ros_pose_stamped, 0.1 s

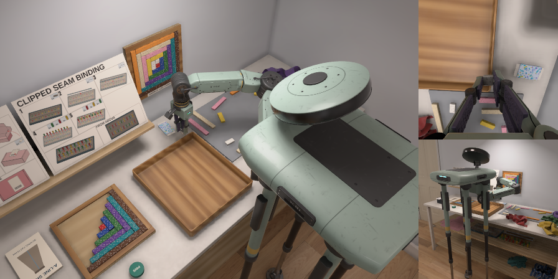R 658 70 119, 0 0 -100, 99 14 0, 21. Base. Camera -230 635 1203, 52 -42 -74, -61 -79 2
pose: {position: {x: 0.6583, y: 0.0697, z: 0.1185}, orientation: {x: 0.654, y: 0.756, z: -0.001, w: 0.002}}
gripper: {position: 0.0206}
base: {forward: 0.0000, left: 0.0000, turn_left: 0.000}

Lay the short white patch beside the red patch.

pose: {position: {x: 0.6389, y: 0.1206, z: 0.1186}, orientation: {x: 0.656, y: 0.755, z: 0.000, w: 0.000}}
gripper: {position: 0.0108}
